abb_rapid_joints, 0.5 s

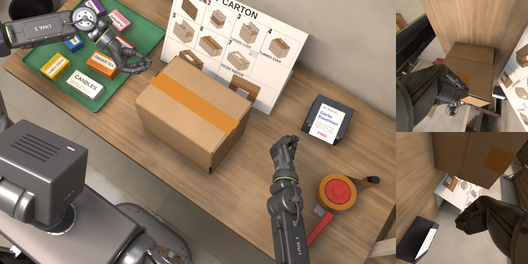R joints 24 74 -43 115 6 -11 -6, 559 -288 146, 90 -18 -39, 24 96 11, 0, tips 12 36 104, 18 42 106, 4 41 105, -10 42 102, -23 43 92. L joints 87 68 -95 102 -36 56 -25, 504 173 215, 50 -86 -10, 62 28 73, 0, tips 12 -34 104, 18 -42 105, 3 -41 105, -10 -42 102, -23 -44 92. Torso joints 702. Base. Camera 108 -283 1182, 30 21 -93, 58 -82 0
T_ROB_R: MoveAbsJ [24.5,73.6,-43.4,115.3,6.1,-10.8,-6.3], vmax, fine, tool0;
T_ROB_R: g_MoveTo 0.0;
T_ROB_R: Set_thumb [11.6,35.9,103.6];
T_ROB_R: Set_index [18.0,42.1,105.5];
T_ROB_R: Set_middle [3.7,41.5,105.2];
T_ROB_R: Set_ring [-10.3,41.9,102.4];
T_ROB_R: Set_little [-22.8,43.5,91.8];
T_ROB_L: MoveAbsJ [87.3,67.9,-95.2,101.8,-35.6,55.8,-24.7], vmax, fine, tool0;
T_ROB_L: g_MoveTo 0.0;
T_ROB_L: Set_thumb [11.8,-34.3,104.1];
T_ROB_L: Set_index [17.8,-41.5,105.3];
T_ROB_L: Set_middle [3.2,-41.0,105.3];
T_ROB_L: Set_ring [-10.3,-42.4,102.5];
T_ROB_L: Set_little [-22.9,-43.9,91.5];
Set_torso [701.6];
Set_base [0.0,0.0,0.0];

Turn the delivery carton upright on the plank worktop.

T_ROB_R: MoveAbsJ [26.6,72.2,-48.4,109.2,-10.8,14.3,-25.3], vmax, fine, tool0;
T_ROB_R: Set_thumb [12.2,38.5,102.8];
T_ROB_R: Set_index [18.8,41.4,105.2];
T_ROB_R: Set_middle [2.7,40.4,105.1];
T_ROB_R: Set_little [-22.7,43.5,91.8];
T_ROB_L: MoveAbsJ [74.2,65.4,-91.4,93.5,-23.2,58.1,-61.6], vmax, fine, tool0;
T_ROB_L: Set_thumb [13.3,-38.5,103.2];
T_ROB_L: Set_index [17.6,-39.0,104.4];
T_ROB_L: Set_middle [3.3,-40.3,105.0];
T_ROB_L: Set_ring [-10.2,-42.9,102.4];
Set_base [0.1,0.0,0.0];
